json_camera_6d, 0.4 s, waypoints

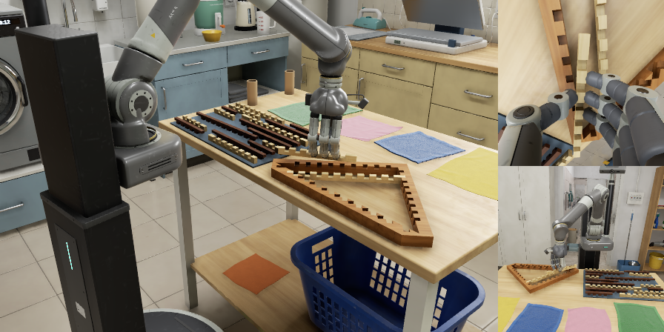R 215 -47 1363, -1 94 35, -32 33 -89, 8, tips 0 -17 176, 30 15 178, 0 14 178, -30 14 179. Base. Camera 612, -2 -91 -42
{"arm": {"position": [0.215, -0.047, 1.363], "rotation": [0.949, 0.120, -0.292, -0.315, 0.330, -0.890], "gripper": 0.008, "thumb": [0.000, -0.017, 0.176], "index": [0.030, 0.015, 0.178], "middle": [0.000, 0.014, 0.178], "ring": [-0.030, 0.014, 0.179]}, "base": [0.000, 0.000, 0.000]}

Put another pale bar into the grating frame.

{"arm": {"position": [0.294, 0.002, 1.255], "rotation": [0.984, 0.060, -0.170, -0.180, 0.337, -0.924], "gripper": 0.000, "thumb": [0.000, -0.003, 0.170], "index": [0.030, 0.007, 0.175], "middle": [0.000, 0.006, 0.175], "ring": [-0.030, 0.006, 0.176]}, "base": [0.000, 0.000, 0.000]}
